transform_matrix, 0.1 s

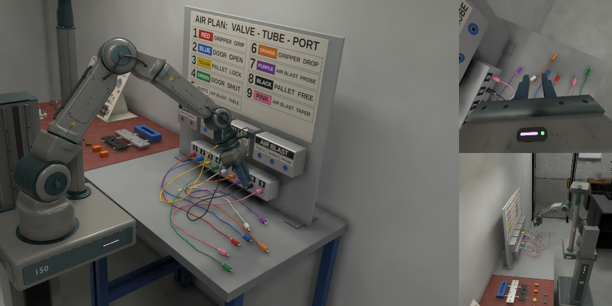R 281 562 1042, 43 26 -86, 49 -87 -2, 26. Base. Camera 1134 -387 1686, -65 65 -40, 68 73 8
matrix: 0.757 0.489 0.435 0.281 0.414 -0.872 0.260 0.562 0.506 -0.016 -0.862 1.042; gripper: 0.026
base: 0.000 0.000 0.000

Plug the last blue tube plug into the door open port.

matrix: 0.817 0.329 0.473 0.298 0.276 -0.944 0.180 0.553 0.506 -0.016 -0.862 1.014
